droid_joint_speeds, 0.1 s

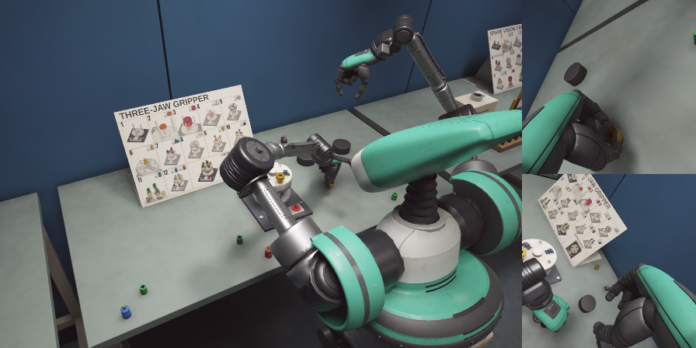R joints 114 41 -48 91 87 -103 18, 520 -159 335, -1 0 -100, 84 54 0, 21, tips 16 22 125, 15 71 126, 6 44 74, -10 40 66, -22 39 60. L joints 129 13 -117 97 99 -33 23, 500 -126 28, 0 0 -100, -50 87 0, 9, tips 15 -31 124, 15 -65 125, 7 -44 70, -10 -40 62, -21 -39 56. Torso joints 163. Base. Camera -258 560 840, 69 -38 -62, -47 -88 2

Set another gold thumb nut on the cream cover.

[0.00, 0.00, 0.00, 0.00, 0.00, 0.00, 0.00, 0.79, 0.000, 0.000, 0.000, 0.000, 0.000, 0.000, 0.000, 0.000, 0.000, 0.000, 0.000, 0.000, 0.000, 0.000, 0.000, 0.00, 0.00, 0.00, 0.00, 0.00, 0.00, 0.00, 1.00, 0.000, 0.000, 0.000, 0.000, 0.000, 0.000, 0.001, -0.001, -0.017, 0.001, -0.001, -0.017, -0.008, 0.010, -0.007, 0.000, 0.000, 0.000, 0.00]
